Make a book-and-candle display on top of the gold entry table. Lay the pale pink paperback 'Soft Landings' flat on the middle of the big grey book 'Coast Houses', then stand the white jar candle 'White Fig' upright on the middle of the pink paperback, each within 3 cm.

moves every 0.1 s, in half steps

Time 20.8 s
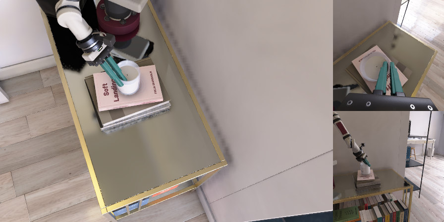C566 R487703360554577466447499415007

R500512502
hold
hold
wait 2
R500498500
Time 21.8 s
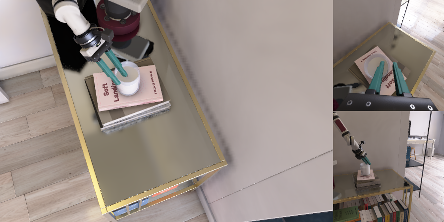C566 R486696361553577466447500415030

R465440521
R460450525500500500520
R465464521
R476478516
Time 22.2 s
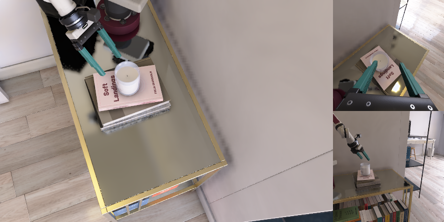C566 R478685366553577466446500416064

R488490510
hold
hold
hold
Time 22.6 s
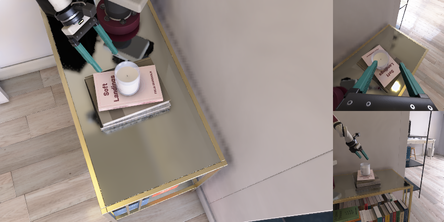C566 R476684367554577466447500416064

hold
hold
hold
hold
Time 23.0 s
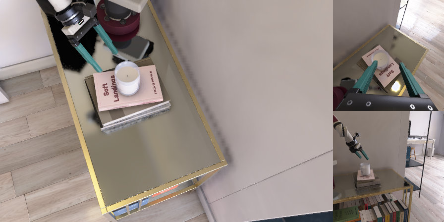C566 R476684367554577466447500415064

hold
hold
hold
hold
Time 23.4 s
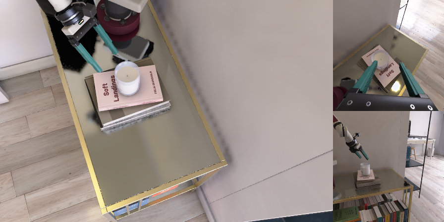C566 R476684367554577466447500415064

done
